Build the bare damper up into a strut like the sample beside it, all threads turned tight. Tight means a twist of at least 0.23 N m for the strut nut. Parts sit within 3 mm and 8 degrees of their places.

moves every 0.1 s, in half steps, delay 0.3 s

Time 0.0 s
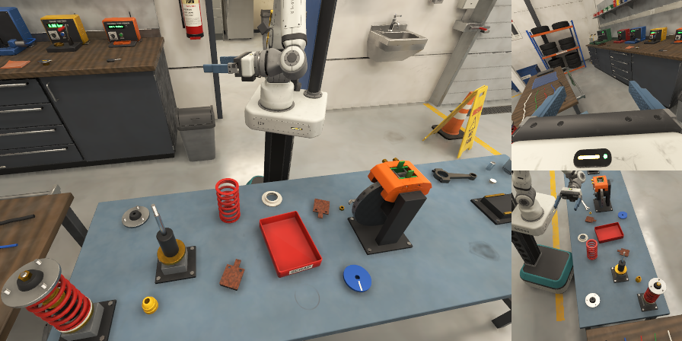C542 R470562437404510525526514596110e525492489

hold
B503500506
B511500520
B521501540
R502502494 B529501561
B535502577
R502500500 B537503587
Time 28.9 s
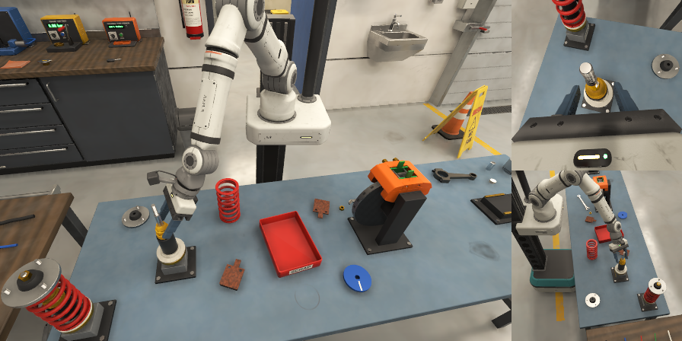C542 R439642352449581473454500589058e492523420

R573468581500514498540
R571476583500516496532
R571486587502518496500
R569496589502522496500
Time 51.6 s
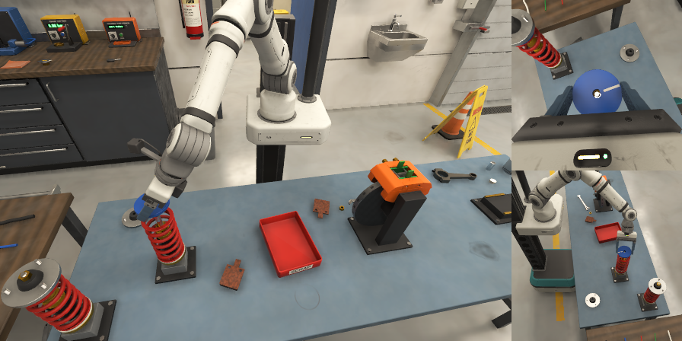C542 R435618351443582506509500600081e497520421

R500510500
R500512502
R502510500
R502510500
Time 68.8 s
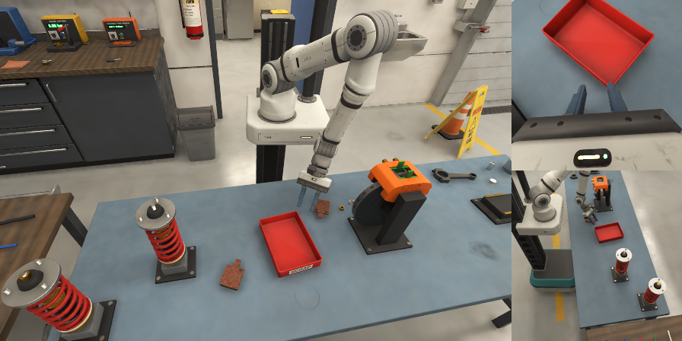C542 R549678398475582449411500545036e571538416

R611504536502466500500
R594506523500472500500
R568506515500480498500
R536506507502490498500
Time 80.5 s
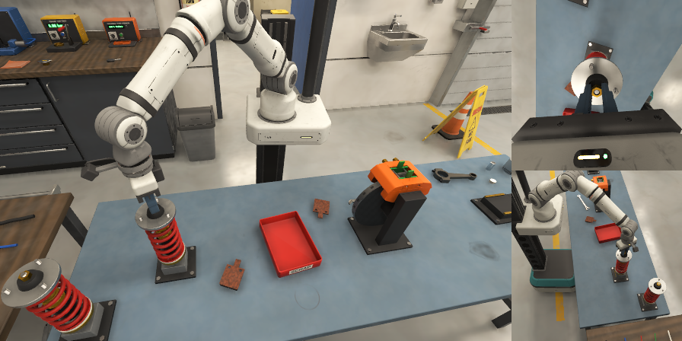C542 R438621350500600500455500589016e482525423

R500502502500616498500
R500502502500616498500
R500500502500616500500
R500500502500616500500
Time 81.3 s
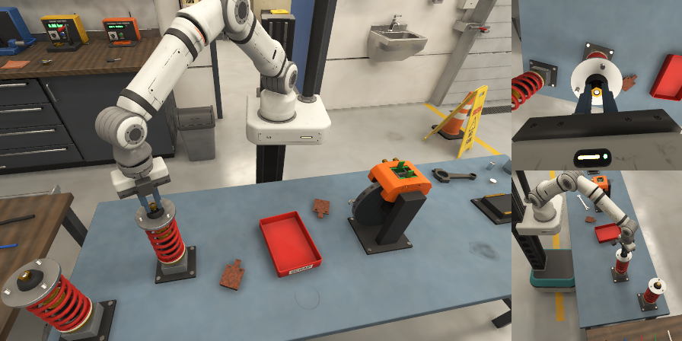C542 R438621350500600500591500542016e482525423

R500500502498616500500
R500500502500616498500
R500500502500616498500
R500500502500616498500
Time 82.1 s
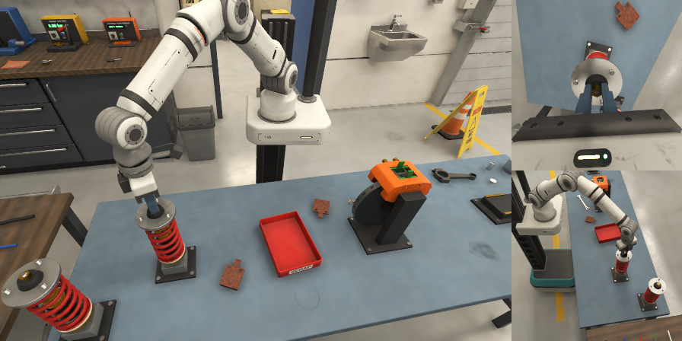C542 R438622350500600500538500408016e482525423

R498500502500616500500
R498500502500616500500
R500500502500616500500
R500500502500614500500
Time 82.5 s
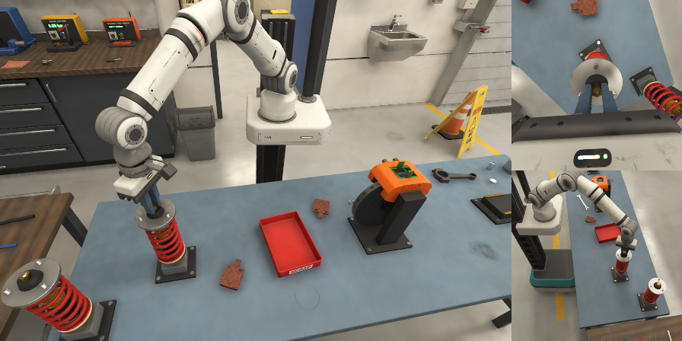C542 R438622350500600500460500408016e482525423

R500500502498612500500
R500500502498580500500
hold
R500498502500508500500
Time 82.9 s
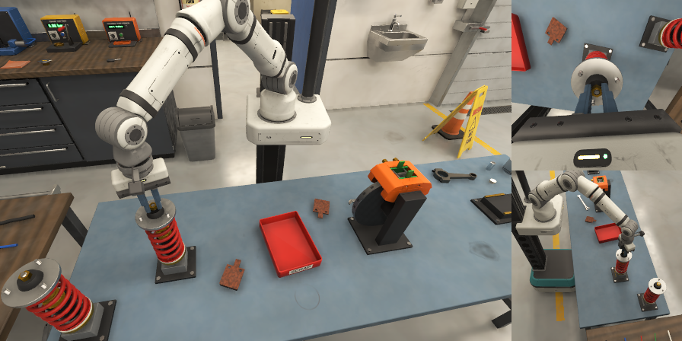C542 R438622350500600500406500465016e482525423

hold
hold
R500498502500498500511
hold
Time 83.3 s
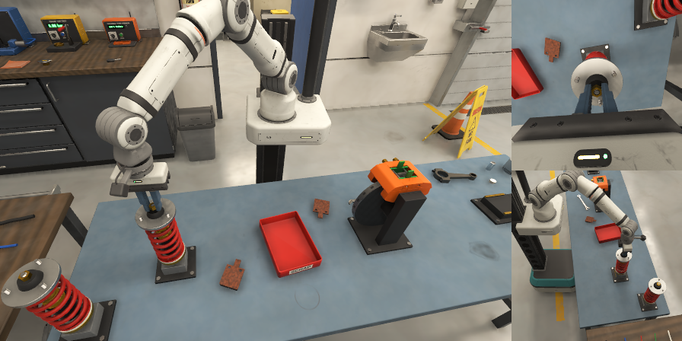C542 R438622350500600500400500491016e482525423

hold
hold
R500500500500484500500
R500500500500442500500
R500500500500404500500
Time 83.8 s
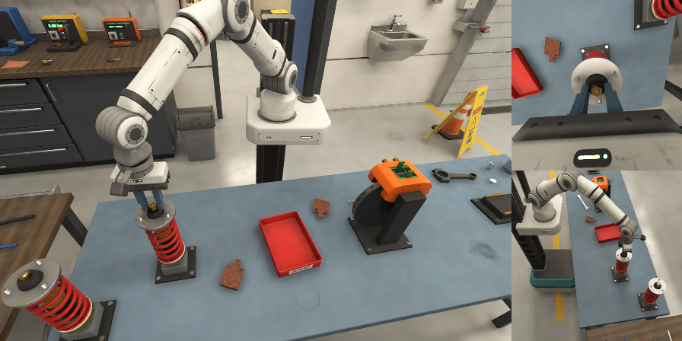C542 R438621351500600500401500490027e482525423

R500500500500388500500
R500500500500386500500
R500500500500384500500
R500500500500384502500
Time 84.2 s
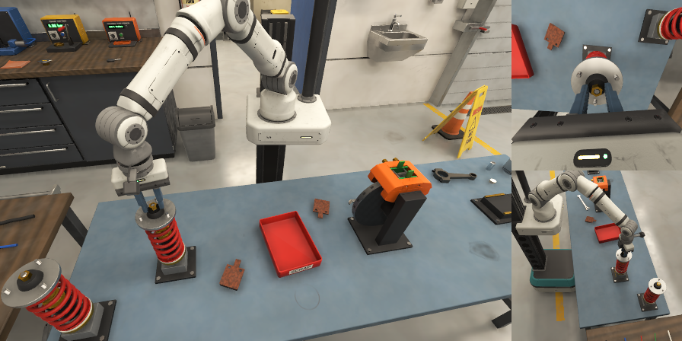C542 R438622351500600500410500456027e482525423

R500500500500384502500
R500498500502384500500
R500498500502384500500
R500500500500386500500
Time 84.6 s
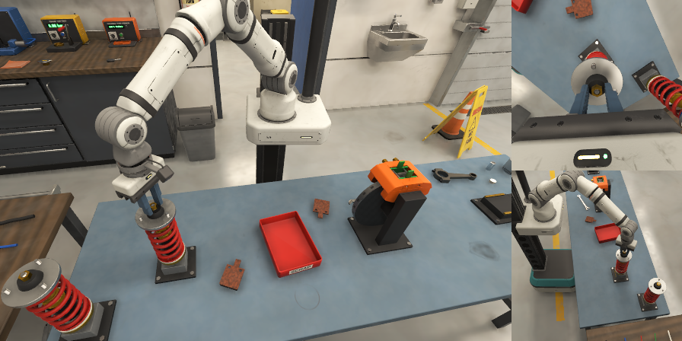C542 R438622351500600499469499405027e482525423

R500500502500386500500
R500500502500384500500
R500500500500384502500
R500500500500384502500
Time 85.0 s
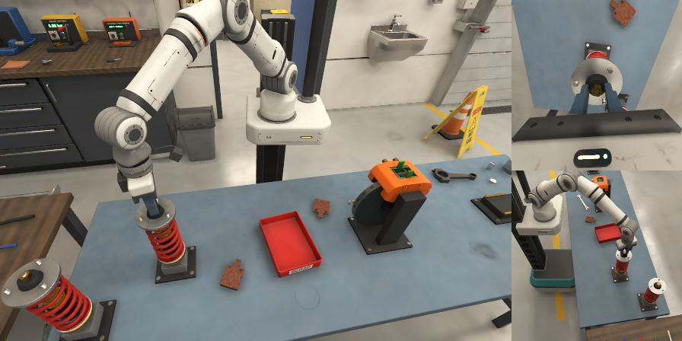C542 R438622350500600500547500412027e482525423

R500498500500384500500
R500500500500386500500
R500500500500386500500
R500500500500384502500
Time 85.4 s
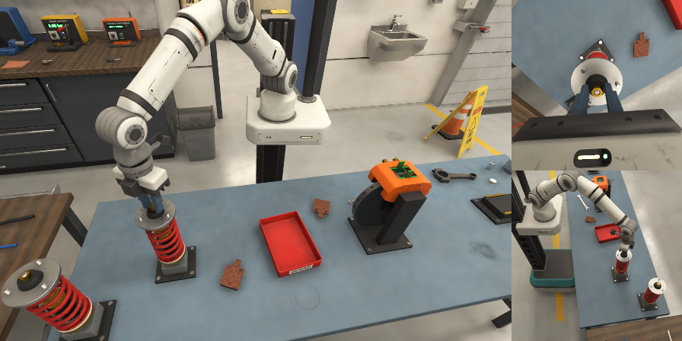C542 R438622351500600500596500473027e482525423

R500498500500384502500
R500500500500384500500
R500500500500384500500
R500500502500386500500
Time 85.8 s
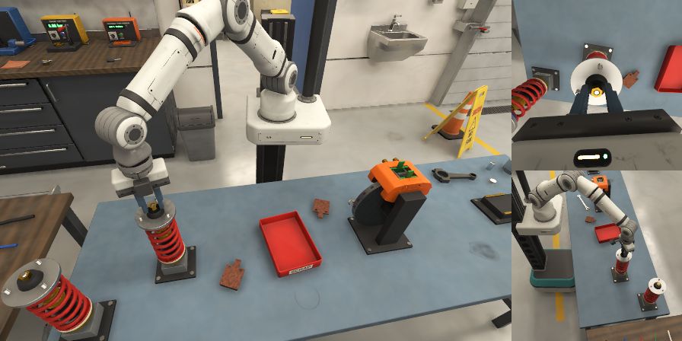C542 R438622351500600500586500551027e482525423

R500498502500386502500
R500498500500384502500
R500500500500384502500
R500500500500402500500
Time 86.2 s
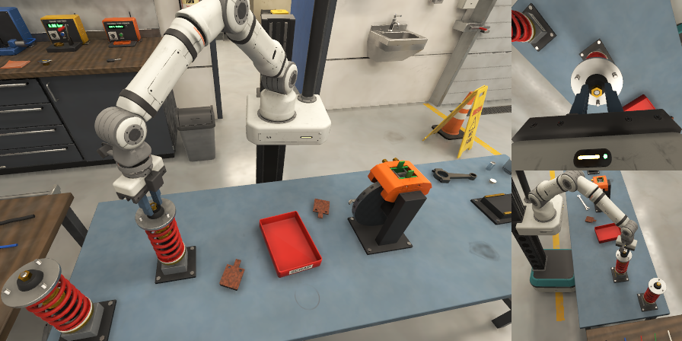C542 R438622350500600500523500597027e482525423

R500500500500442500500
hold
hold
hold
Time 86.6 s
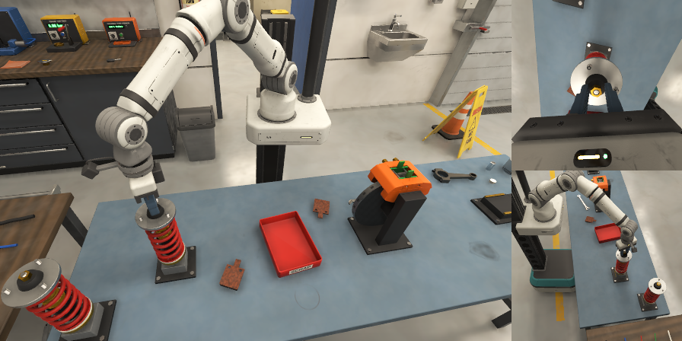C542 R438622351500600500449500586027e482525423

R500500502500500500473
hold
hold
hold
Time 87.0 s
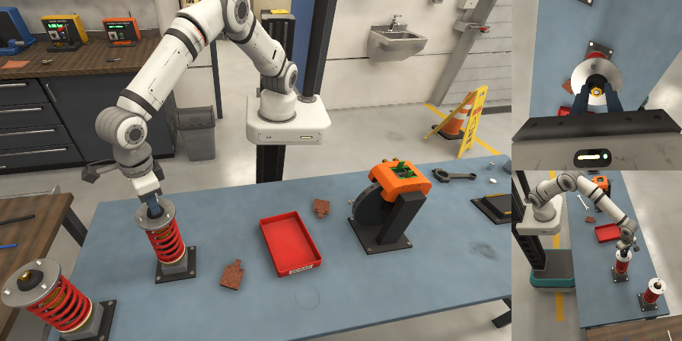C542 R438622350500600500441500581027e482525423

hold
hold
R498498502500518500500
R498498502500558500500
R498498502500596500500
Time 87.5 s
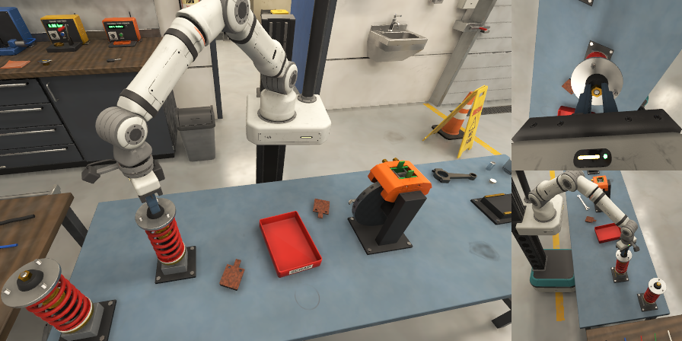C542 R438622350500600500441500581016e482525423

R498498502500614500500
R498498502500616498500
R498498502500616498500
R498498502500618500500
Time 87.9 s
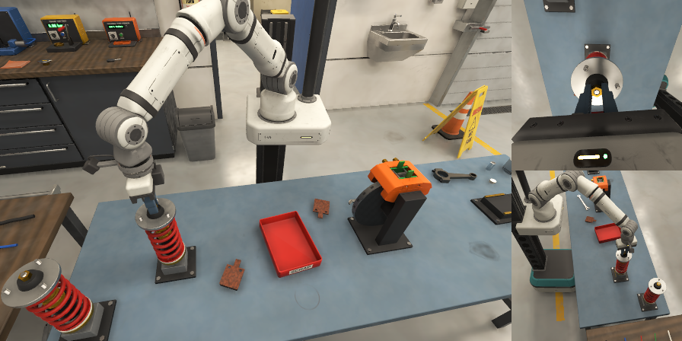C542 R438622350500600500482500598016e482525423

R498498502500618500500
R498498502500618500500
R498498502500616500500
R500498502500616500500
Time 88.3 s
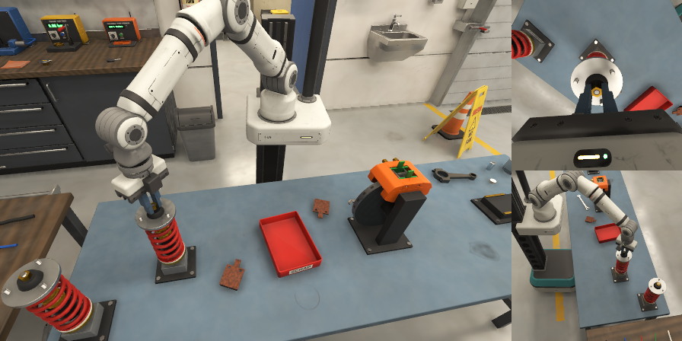C542 R438622350500600500559500581016e482525423

R500498502500616500500
R500498502500618498500
R500498502500616498500
R500498502498616500500
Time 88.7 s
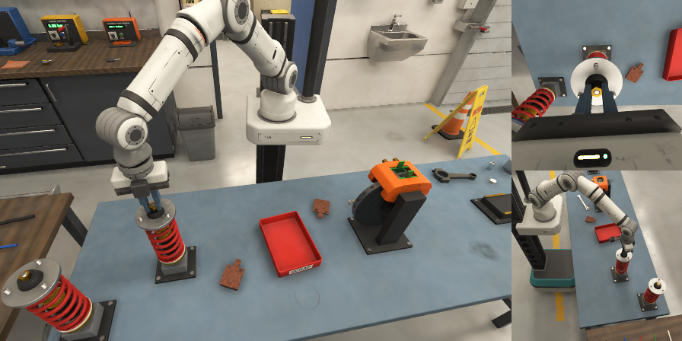C542 R438622350500600500599500514016e482525423

R500498502498616500500
R500498502500604500500
R500498502500576498500
R500498502500552498500
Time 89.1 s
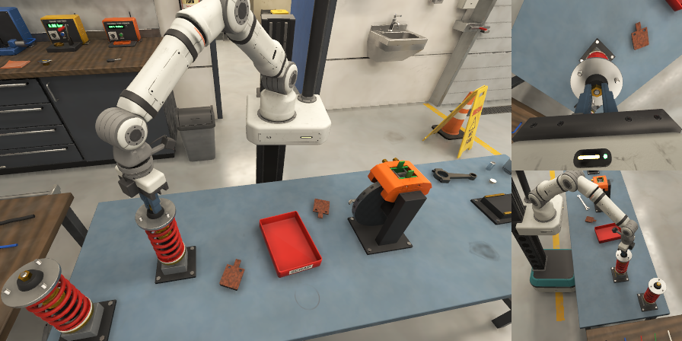C542 R438622350500600500578500438016e482525423

R500498502500540500500
R500496502500538500500
R500496502500538500500
R500496502500550500500
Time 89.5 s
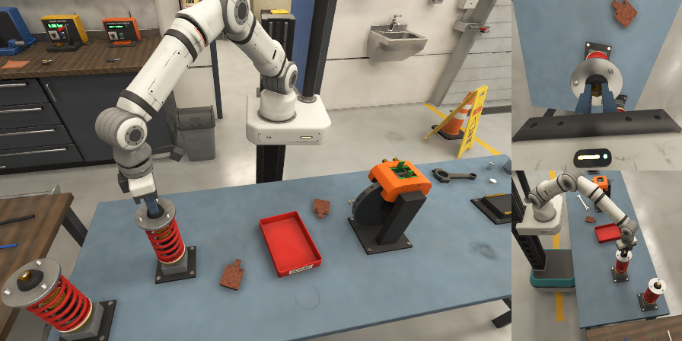C542 R438622350500600500538500408016e482525423

R500496502498576500500
R500496502498600500500
R500496502500612500500
R500496502500616500500
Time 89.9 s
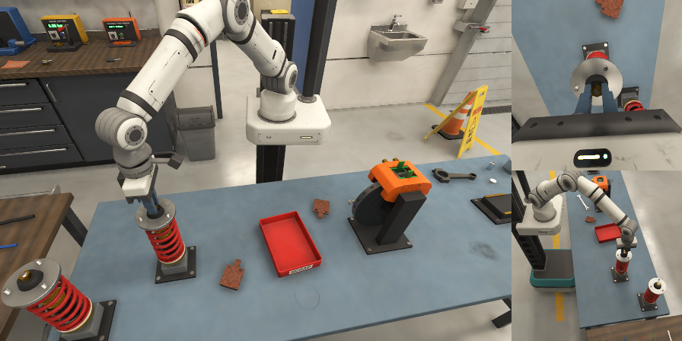C542 R438622350500600500507500400016e482525423

R500496502498616500500
R500496502498616500500
R500496502498616500500
R500496502500598500500
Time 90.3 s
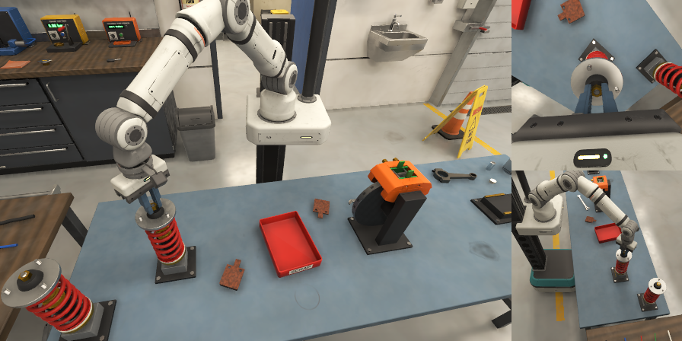C542 R438622350500600500435500424016e482525422

R500496502500558500500
hold
hold
hold
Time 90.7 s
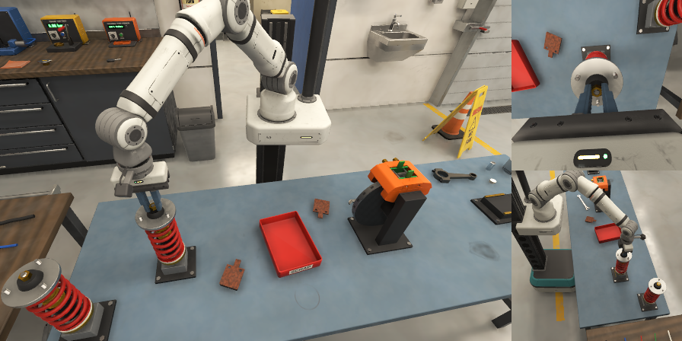C542 R438622350500600500401500486016e482525423

R500496500500500500511
hold
hold
R500500502
R500502500500492500500
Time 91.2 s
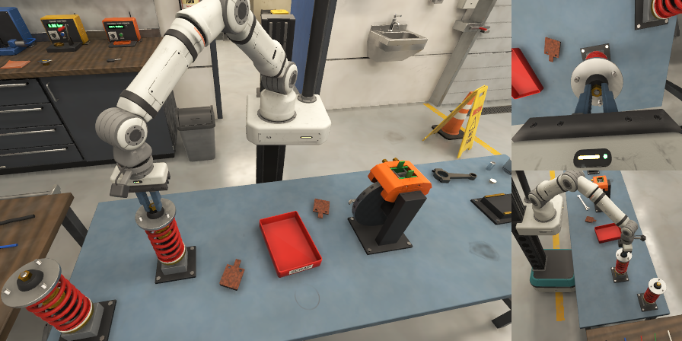C542 R438622350500600500400500490016e482525423

R500500500500454500500
R500500500500414500500
R500500500500390500500
R500500502500386500500
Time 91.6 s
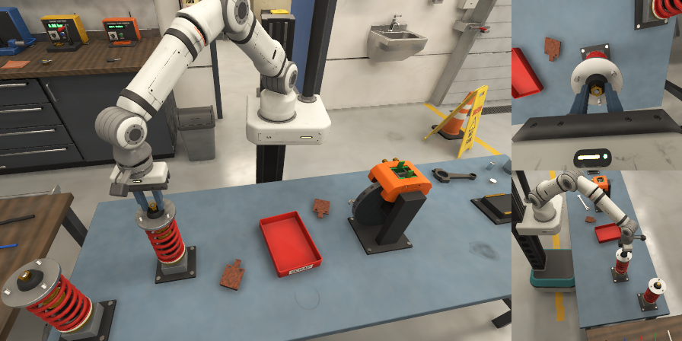C542 R438622351500600500401500489027e482525423

R500500502500384500500
R500498500500384500500
R500498500500384500500
R500500500500386500500
